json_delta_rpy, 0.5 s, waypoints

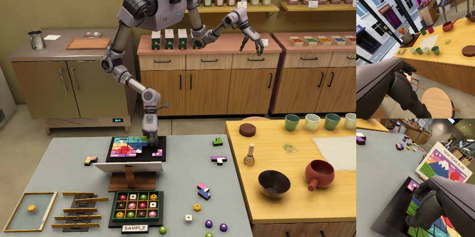R 251 -404 43, 0 0 -100, 59 -81 0, 45, tips 15 16 124, 23 76 125, 5 76 126, -12 43 56, -28 40 51. L 419 321 311, 0 0 -100, -100 0 0, 96, tips 15 12 123, 26 -105 124, 5 -106 125, -16 -106 122, -40 -102 103. Base. Camera 995 -1250 953, -47 67 -57, 82 57 -1

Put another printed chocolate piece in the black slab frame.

{"right": {"position": {"x": -1.2, "y": 0.1, "z": -10.2}, "grip": 0.31, "thumb": {"thumb_x": 0.7, "thumb_y": 10.0, "thumb_z": -1.6}, "index": {"index_x": 0.1, "index_y": -4.9, "index_z": -0.7}, "middle": {"middle_x": 0.0, "middle_y": -5.0, "middle_z": -1.5}, "ring": {"ring_x": 0.1, "ring_y": 0.0, "ring_z": -0.1}, "little": {"little_x": 0.2, "little_y": 0.1, "little_z": 0.0}}, "left": {"position": {"x": 0.0, "y": -0.1, "z": 0.0}}, "base": {"forward": 0.1, "left": -0.1, "turn_left": 0.0}}
